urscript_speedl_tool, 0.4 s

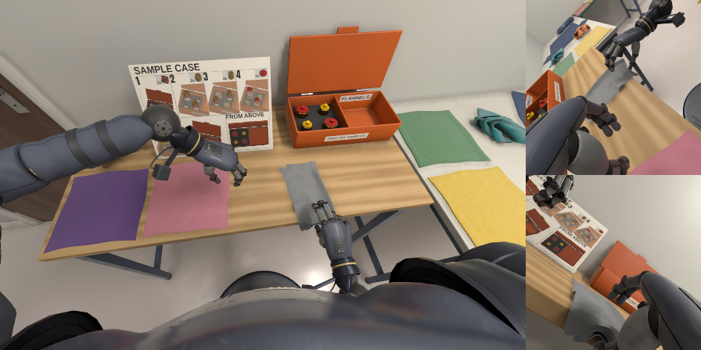R 163 586 217, -11 64 76, -9 -76 64, 60, tips 15 10 124, 24 84 125, 7 84 125, -10 41 66, -21 39 59. L -101 492 289, 1 100 0, -100 1 3, 36, tips 15 -22 124, 24 -72 125, 7 -72 125, -10 -40 66, -21 -39 60. Base. Head -8 58. Camera 1455, 0 85 53, 100 0 0

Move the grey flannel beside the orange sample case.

speedl(in_tool([-0.001, 0.024, -0.013, 0.00, 0.00, 0.00]), a=5) # right
rq_move(97) # right
set_thumb([0.000, 0.000, 0.000]) # right
set_index([0.000, 0.000, 0.000]) # right
set_middle([0.000, 0.000, 0.000]) # right
set_ring([0.000, 0.000, 0.000]) # right
set_little([0.000, 0.000, 0.000]) # right
speedl(in_tool([0.000, 0.000, 0.000, 0.00, 0.00, 0.00]), a=5) # left
rq_move(161) # left
set_thumb([0.000, 0.000, 0.000]) # left
set_index([0.000, 0.000, 0.000]) # left
set_middle([0.000, 0.000, 0.000]) # left
set_ring([0.000, 0.000, 0.000]) # left
set_little([0.000, 0.000, 0.000]) # left
set_base([0.000, 0.000, 0.000])
set_head([0.00, 0.00])
